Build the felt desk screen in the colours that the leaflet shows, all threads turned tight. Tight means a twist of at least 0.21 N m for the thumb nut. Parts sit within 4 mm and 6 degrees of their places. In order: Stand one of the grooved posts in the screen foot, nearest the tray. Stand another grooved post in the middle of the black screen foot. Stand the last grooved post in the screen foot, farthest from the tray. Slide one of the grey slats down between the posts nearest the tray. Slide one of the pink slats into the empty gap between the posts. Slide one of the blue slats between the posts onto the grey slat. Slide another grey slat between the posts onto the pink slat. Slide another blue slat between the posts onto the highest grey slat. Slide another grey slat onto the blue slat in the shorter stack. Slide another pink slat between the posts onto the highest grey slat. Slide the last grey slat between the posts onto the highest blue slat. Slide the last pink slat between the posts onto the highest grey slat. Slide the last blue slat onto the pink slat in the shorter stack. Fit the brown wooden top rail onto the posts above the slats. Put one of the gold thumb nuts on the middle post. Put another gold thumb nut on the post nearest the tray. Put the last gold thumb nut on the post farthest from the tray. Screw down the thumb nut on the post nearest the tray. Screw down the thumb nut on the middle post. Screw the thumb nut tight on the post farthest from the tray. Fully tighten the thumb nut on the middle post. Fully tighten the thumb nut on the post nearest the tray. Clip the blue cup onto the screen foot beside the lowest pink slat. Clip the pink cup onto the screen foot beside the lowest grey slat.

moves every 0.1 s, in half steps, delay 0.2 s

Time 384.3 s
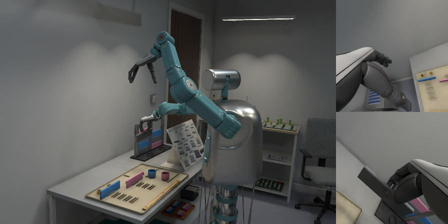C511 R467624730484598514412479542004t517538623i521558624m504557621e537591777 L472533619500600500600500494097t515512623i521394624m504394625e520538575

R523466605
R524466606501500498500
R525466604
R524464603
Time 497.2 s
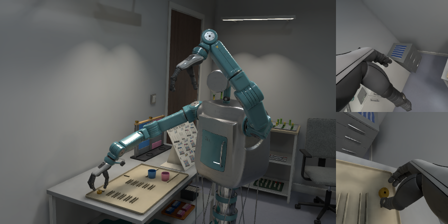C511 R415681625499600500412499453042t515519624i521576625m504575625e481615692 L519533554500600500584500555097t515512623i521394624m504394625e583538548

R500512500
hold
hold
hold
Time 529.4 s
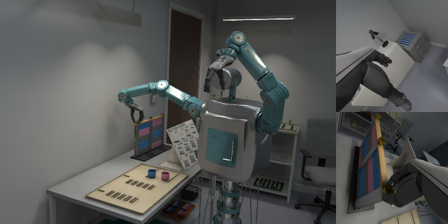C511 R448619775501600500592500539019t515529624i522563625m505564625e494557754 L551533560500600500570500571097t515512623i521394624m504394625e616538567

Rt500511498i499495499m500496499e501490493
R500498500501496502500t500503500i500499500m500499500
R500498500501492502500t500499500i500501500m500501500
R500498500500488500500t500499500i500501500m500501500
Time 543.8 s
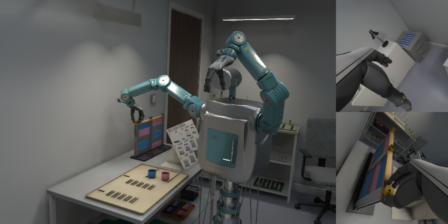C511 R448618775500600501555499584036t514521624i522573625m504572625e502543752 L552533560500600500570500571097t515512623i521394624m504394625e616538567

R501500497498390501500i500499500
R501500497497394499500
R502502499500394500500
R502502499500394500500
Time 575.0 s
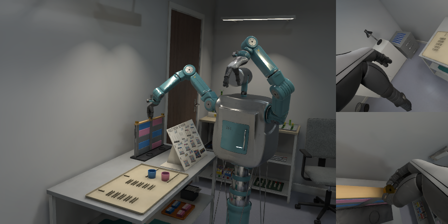C511 R471619813499600500457500590019t516529624i522563625m504564626e541531808 L582533621500600500571500570097t515512623i521394624m504394625e647538628

R503498501499488498500t500499500i500502500m500502500e508508518
R502498499501476497500t500498500i500502500m500502500
R503498501502460499500t500497500i500503500m500503500e528510537
R501500502500436500500t499493500i500507500m500507500
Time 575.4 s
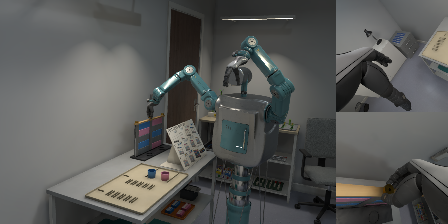C511 R471619813500600500449500586024t516527624i521566626m504566626e543532812 L582533621500600500571500570097t515512623i521394624m504394625e647538627

R500500500498414501500i500506499m500506499
R500500500498406501500t500497500i500504499
R502500499500410500500
R501500502501418502500
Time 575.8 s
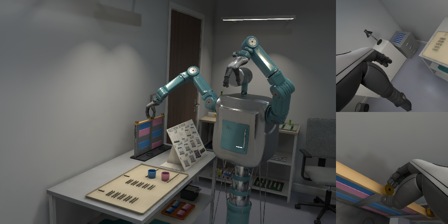C511 R471619813500600499411501545036t515521624i521572625m504572625e554535823 L582533621500600500571500570097t515512623i521394624m504394625e647538627

R499498503501424502500e534562559
R501500502500430500500
R501502502499432498500
R500500500502430499500
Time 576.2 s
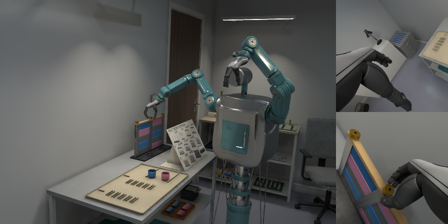C511 R471618814500600499400500491036t515521624i521573625m504573625e562547834 L582533621500600500571500570097t515512623i521394624m504394625e647538627

R499500498503424501500
R500500500501416502500
R501500502500410500500
R499500503500404500500
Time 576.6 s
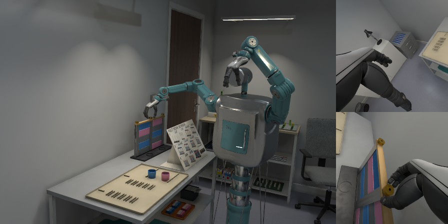C511 R471618814500600500420500440036t515521624i521573625m504573625e559566841 L582533621500600500571500570097t515512623i521394624m504394625e647538627

R498500501500396500500
R497500499503396501500
R498500501503400501500
R501502502502420499500
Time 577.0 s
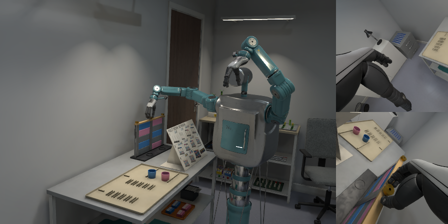C511 R471618814500600499471499404036t515521624i521573625m504573625e542576835 L582533621500600500571500570097t515512623i521394624m504394625e647538627

R501504502502450499500
R501504502502476499500
hold
hold
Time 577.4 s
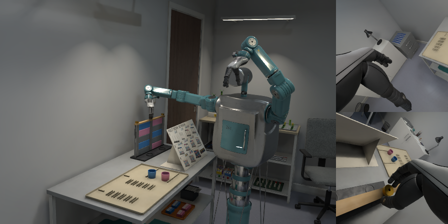C511 R471618814500600499520499402036t515521624i521573625m504573625e530579825 L582533621500600500571500570097t515512623i521394624m504394625e647538627

hold
Ri500501500
Rt500505500i500497500m500495500
hold
R500500500503502501500
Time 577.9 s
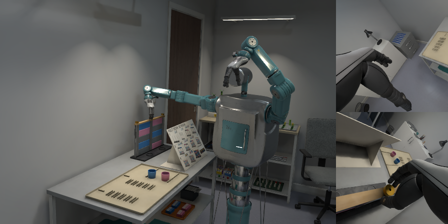C511 R471619814500600499522499402035t516522624i521573625m504572625e530579825 L582533621500600500571500570097t515512623i521394624m504394625e647538627

R500500500500504500500t500503500i500496500m500495500
R500500500500508500500t500503500
R500500500500512500500i500497500m500495500
R502500499500520500500t499503500i500497500m500498500
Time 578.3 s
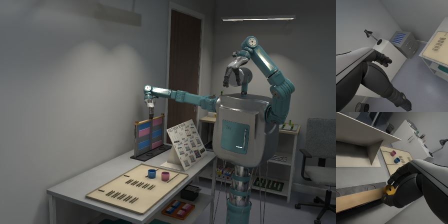C511 R471619814500600500520500402026t516527624i521569625m504566625e531579826 L582533621500600500571500570097t515512623i521394624m504394625e647538627

R500500500500536500500t499503500i500496500m500501500
R501500502500568500500t500499500m500501500
R501500502500596500500t501502500i499500500m500498500
R503500501500606500500t502508498i499496499m500496499
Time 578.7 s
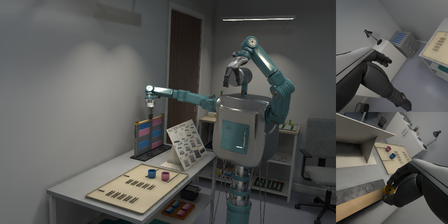C511 R471619814500600500498500400022t514528624i521566625m504565625e539576833 L582533621500600500571500570097t515512623i521394624m504394625e647538627

R502500499498602501500t502515496i499492498m500494498
R500500500498594501500t501515495i500491497m500493497
R500500500498586501500i500491497m500492497
R500500500501580502500t501514496
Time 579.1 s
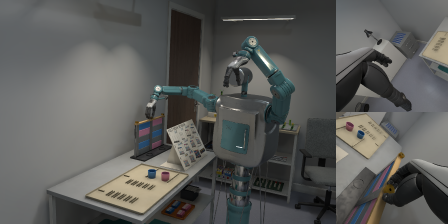C511 R472619814501600500431501428020t515530624i521565625m504565626e558567841 L582533621500600500571500570097t515512623i521394624m504394625e647538627

R499500503501574502500
R499500503500568500500
R499500503500566500500
R498500501501566502500
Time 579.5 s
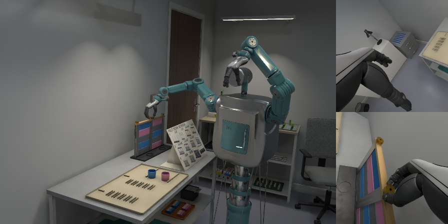C511 R471619813500600500403500476019t516531624i521565625m504565625e562550836 L582533621500600500571500570097t515512623i521394624m504394625e647538627

R500500500502568499500e472434440
R500500500502578499500e470484473
R498500501500596500500e460506487
R499500503501606502500
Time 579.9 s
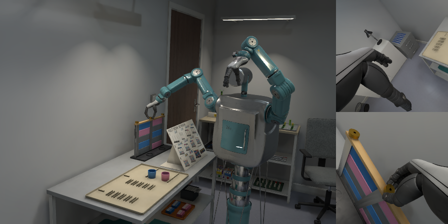C511 R471619813501600500403501525019t516531624i521565625m504565625e556537825 L582533621500600500571500570097t515512623i521394624m504394625e647538627

R499500503503608501500
R498500501502606499500
R499498503500604500500e427520455
R499498503500602500500
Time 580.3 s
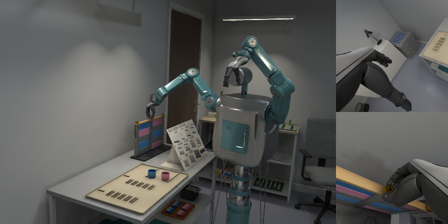C511 R471619813500600500447500585019t516531624i521565625m504565625e543539819 L582533621500600500571500570097t515512623i521394624m504394625e647538627

R501498502502602499500
R501498502502604499500e437534451
R501500502502606499500
R501498502502608499500t499514496e446540448
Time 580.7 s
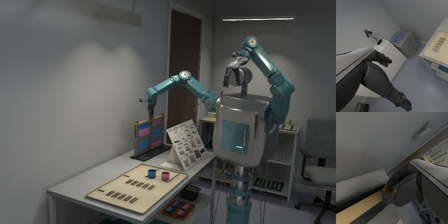C511 R471619813500600500520500598019t516530624i521564625m504564625e529545809 L582533621500600500571500570097t515512623i521394624m504394625e647538627

R502498503500608500500e448538442
R501498502500606500500
R500498500501602502500
R500498500500584500500e471564478
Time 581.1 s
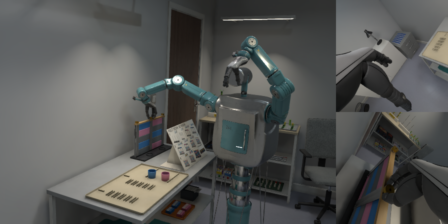C511 R471619814500600500589500546019t515530624i521564625m504564625e517555798 L582533621500600500571500570097t515512623i521394624m504394625e647538627

R500498500500546500500
hold
Rt501513497i499494499m501493498
Rt501515496i499493498
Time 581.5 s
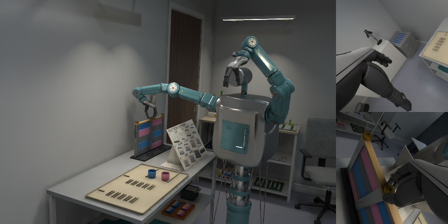C511 R471619814500600500600500508019t514530624i521564625m504565625e514564796 L582533621500600500571500570097t515512623i521394624m504394625e647538627

Rt501509498i499495499m500496499
Rt500501499i500499499m500499499
R499498498500498500500t500499500i500501500m499500500
R499498498500494500500t500498500m500501500
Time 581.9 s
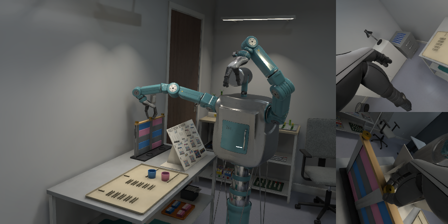C511 R471619814500600500600500508020t515530624i521565625m504565626e514564796 L582533621500600500571500570097t515512623i521394624m504394625e647538627

R500498500500486500500t500498500i500502500m500502500
R500498500500474500500t500497500i500502500m500503500
R500498500500454500500t500494500i500506500m500507499
R500500500500422500500i500506500m500505499e528434504
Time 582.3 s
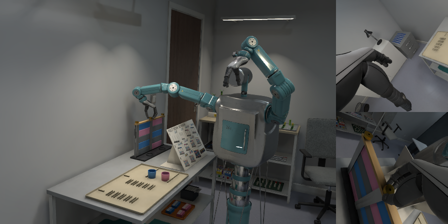C511 R471618814500600500598500519025t515527624i521567625m504567626e514561796 L582533621500600500571500570097t515512623i521394624m504394625e647538627

R502500499500398500500i500504500
R502498499501390502500i500501500
R502500499500388500500
R502500499500388500500e560440532
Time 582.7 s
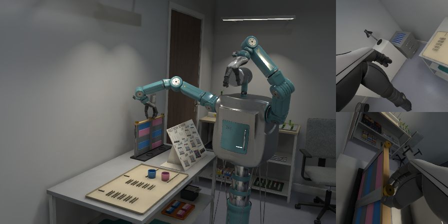C511 R470618814500600500565500576035t515522624i521572625m504572625e522546799 L582533621500600500571500570097t515512623i521394624m504394625e647538627

R501500497500388500500
R502500496500388500500
R503500498500388500500e573466550
R503502501500390500500
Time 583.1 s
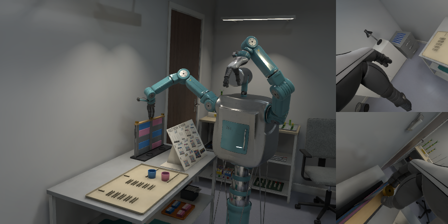C511 R470618814500600500497500600035t515522624i521572625m504572625e536535807 L582533621500600500571500570097t515512623i521394624m504394625e647538628

R502502499500390500500
R501500497498388501500e573502557
R502500499498394501500
R501498502500408500500
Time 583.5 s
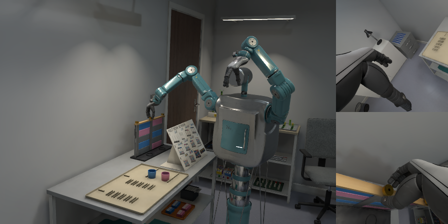C511 R471619813500600500425500566035t515522624i521572625m504572625e551533819 L582533621500600500571500570097t515512623i521394624m504394625e647538627

R498498501500420500500e539554563
R498500501500428500500e535580572
R499502503500430500500
R500500500500432500500
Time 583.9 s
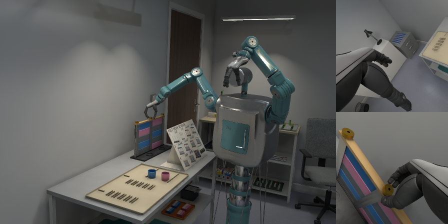C511 R471618814500600499400500501035t515522624i521572625m504572625e561543832 L582533621500600500571500570097t515512623i521394624m504394625e647538627

R499500498500434500500
R500500500503430501500
R501500502503424501500
R500498500500418500500
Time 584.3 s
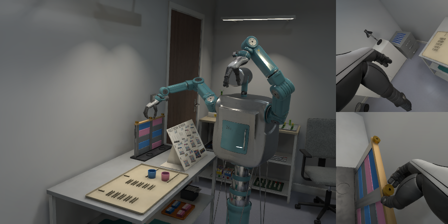C511 R471619814500600499409500459035t515522624i521572625m504572625e561562840 L582533621500600500571500570097t515512623i521394624m504394625e647538627

R498500501500412500500
R498500501501406502500
R498500501501402502500
R498500501502404499500
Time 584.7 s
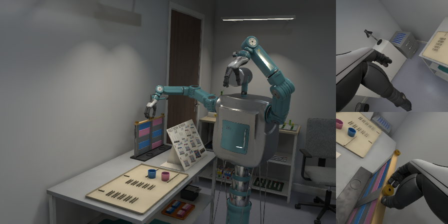C511 R471618814500600499449500414035t515522624i521572625m504572625e549574838 L582533621500600500571500570097t515512623i521394624m504394625e647538627

R498502501502416499500
R501504502502442499500
R504504502502468499500
R502502503503486501500
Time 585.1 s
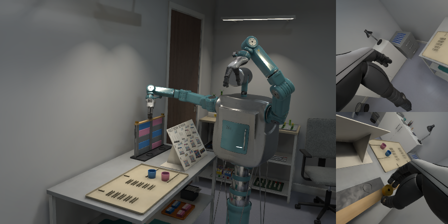C511 R471618814500600499514499401035t515522624i521572625m504572625e532578827 L582533621500600500571500570097t515512623i521394624m504394625e647538627

hold
R500502500502500499500
hold
R500500500t501504500i500497500m500497500
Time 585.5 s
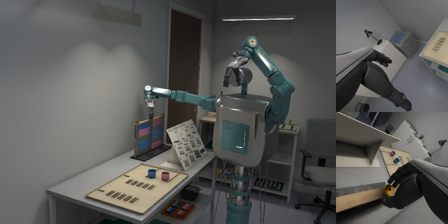C511 R471619814500600499521499402035t515522624i521572625m504572625e530579826 L582533621500600500571500570097t515512623i521394624m504394625e647538627

R498500501500502500500t501505500i500496500m500495500
Ri500496500
R500500500500502500500t500504500i500496500m500495500
R500500500502504499500t500504500i500496500m500495500
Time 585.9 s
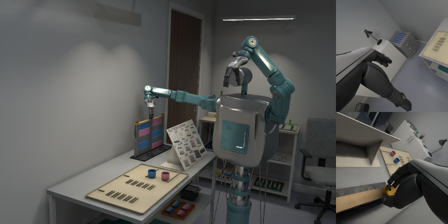C511 R471619814500600499520499402027t515526624i521569625m504568625e530579825 L582533621500600500571500570097t515512623i521394624m504394625e647538627

R500500500500508500500i500496500m500495500
R500500500500514500500t500504500i500501500m500498500
R500500500500524500500t500504499i500498499
R500500500500542500500t501510497i499494498m500498498
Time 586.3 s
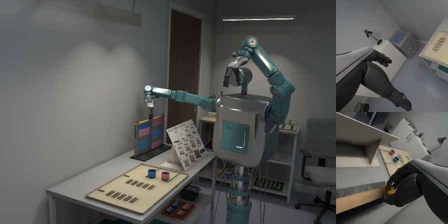C511 R471619814500600500514500401022t515528625i521566625m504565626e532578827 L582533621500600500571500570097t515512623i521394624m504394625e647538627

R500500500500574500500t501512496i499492498m501496498
R503500501500598500500t501510497e602460559
R502500499500606500500t501511497i499492498
R502500499500600500500t502512497i499491498m500495499
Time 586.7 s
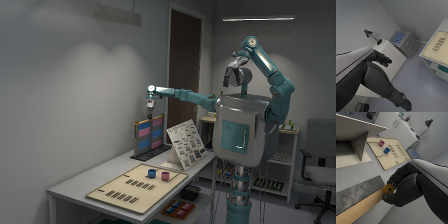C511 R471619814501600500465501406020t515530624i521566625m504565625e546573837 L582533621500600500571500570097t515512623i521394624m504394625e647538627

R502500499499590503500t502514496i499490497
R500500500499582503500t503514496
R500500500500578500500m500495498
R500500500500574500500e506398459
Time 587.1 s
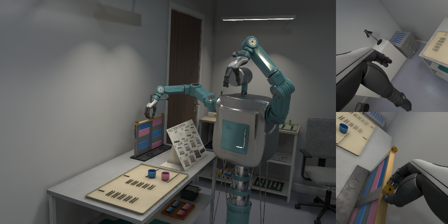C511 R471619814500600500418500443020t514530624i521565625m504564625e560561840 L582533621500600500571500570097t515512623i521394624m504394625e647538627

R500500500500568500500
R500498500500566500500
R498498501500566500500
R500500500502566499500
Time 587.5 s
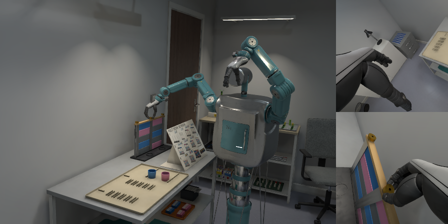C511 R471619814500600499400500492020t515530624i521566625m504564625e559539828 L582533621500600500571500570097t515512623i521394624m504394625e647538627

R499500498502572499500e458450416
R499500498500584500500e469496474
R498500501501592502500e471530517
R498500501501600502500e457546521
